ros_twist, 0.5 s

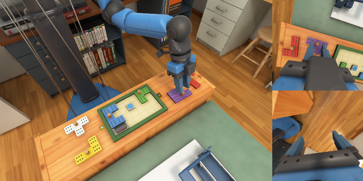R 513 -426 82, 1 0 -100, 71 -71 1, 94. L 594 318 58, 33 3 -94, 9 -100 0, 28. Base. Camera 807 -5 530, -51 28 -81, 53 84 -5

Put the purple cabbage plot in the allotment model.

right_twist: {linear: {x: 0.000, y: 0.000, z: 0.000}, angular: {x: 0.00, y: 0.00, z: 0.00}}
right_gripper: {position: 0.094}
left_twist: {linear: {x: 0.005, y: 0.001, z: -0.013}, angular: {x: 0.00, y: 0.00, z: 0.00}}
left_gripper: {position: 0.031}
cmd_vel: {linear: {x: 0.000, y: 0.000}, angular: {z: 0.000}}
